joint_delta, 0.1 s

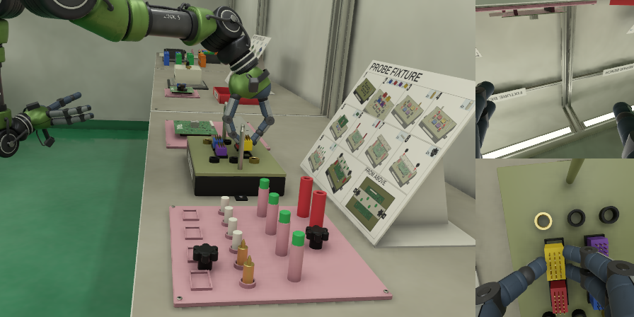R joints -34 16 72 -31 -60 -140, 546 12 82, -2 -14 -99, -100 0 2, 14, tips 0 -15 144, 12 16 146, -12 16 146. L joints -8 -20 22 -113 -108 93, 148 365 79, 91 27 31, -32 94 13, 126, tips 0 75 145, 12 -74 147, -12 -74 147. Torso joints 816. Base. Camera 355 -961 325, 17 94 -28, 99 -16 6

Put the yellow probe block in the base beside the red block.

R503505486508503491486t500516493i500486495m500485494 L500500499500500500500t500500500i500500500m500500500 B500500500
